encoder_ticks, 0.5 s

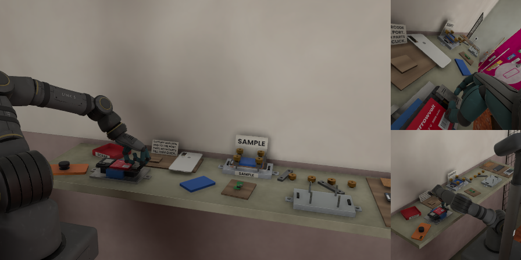R joints 120 -55 106 104 19 50 82, 493 -68 41, 11 0 -99, -3 -100 -1, 8, tips 14 24 91, 15 51 92, 5 38 56. Torso joints 537. Base. Camera -526 -501 512, 93 23 -30, 24 -97 2
3414,1427,3258,3231,2268,2615,2977,8,14,24,91,15,51,92,5,38,56,537,0,0,2048

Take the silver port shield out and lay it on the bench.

3406,1468,3214,3259,2246,2613,2937,4,14,26,89,16,48,90,5,38,56,537,0,0,2048
